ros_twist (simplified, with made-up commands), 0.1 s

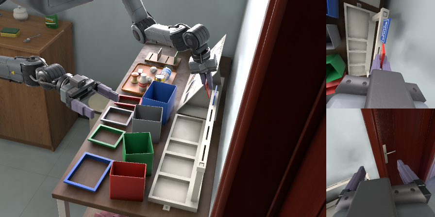R 438 -246 1195, 100 0 -4, 0 -100 0, 94. L 562 210 1092, 29 20 -94, 88 34 34, 9. Base. Camera 994 -856 1797, -40 70 -59, 83 56 9

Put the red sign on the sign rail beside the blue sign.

right_twist: {linear: {x: 0.000, y: 0.000, z: 0.000}, angular: {x: 0.00, y: 0.00, z: 0.00}}
right_gripper: {position: 0.094}
left_twist: {linear: {x: 0.092, y: -0.067, z: -0.101}, angular: {x: 0.02, y: -0.11, z: 0.01}}
left_gripper: {position: 0.000}
cmd_vel: {linear: {x: 0.000, y: 0.000}, angular: {z: 0.00}}
